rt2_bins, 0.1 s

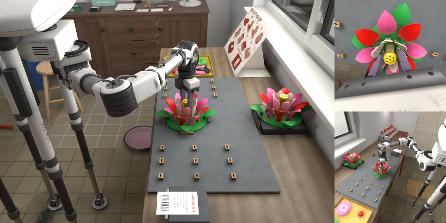R 660 22 104, 0 0 -100, 50 -86 0, 42. Base. Camera 628 -945 733, -4 82 -57, 100 3 -3

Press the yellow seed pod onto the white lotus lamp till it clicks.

0 128 128 131 128 128 128 158 128 128 128
